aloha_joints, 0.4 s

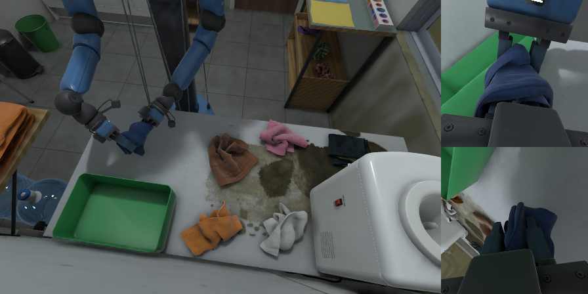R joints -11 10 80 37 -74 38, 527 4 870, 16 62 -77, -48 -63 -61, 33. L joints -24 -13 84 150 -9 171, 497 15 886, 87 -46 -19, -48 -64 -60, 15. Torso joints 765. Base. Camera 824 367 1540, -45 -5 -89, -14 99 2
[-0.412, -0.224, 1.463, 2.621, -0.156, 2.978, 0.16, -0.197, 0.180, 1.390, 0.639, -1.289, 0.671, 0.35, 0.765, 0.000, 0.000, 0.000]

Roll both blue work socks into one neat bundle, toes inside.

[-0.415, -0.222, 1.461, 2.619, -0.155, 2.981, 0.17, -0.200, 0.179, 1.395, 0.632, -1.292, 0.676, 0.24, 0.765, 0.000, 0.000, 0.000]
